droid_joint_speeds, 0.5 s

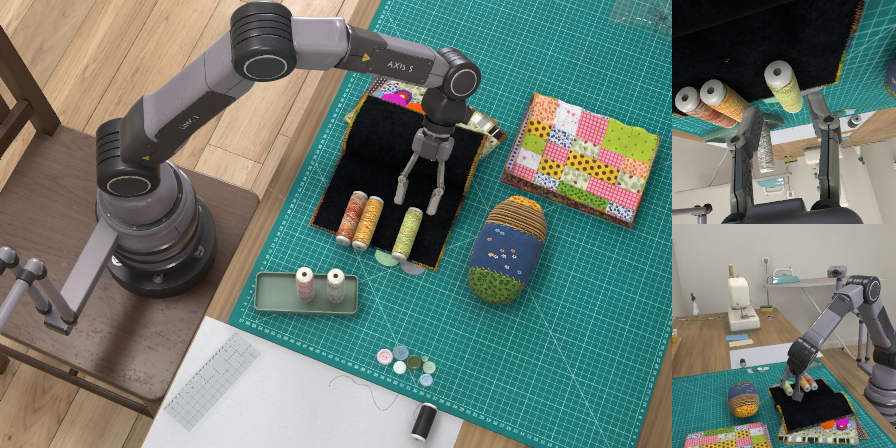R joints -28 33 88 -36 81 -52, 426 99 59, 3 -64 -77, 100 5 -1, 37. Camera 586 -585 1550, -16 37 -92, 92 39 0

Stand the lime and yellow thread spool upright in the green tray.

[0.04, 0.05, 0.11, -0.04, -0.15, 0.07, 0.83]
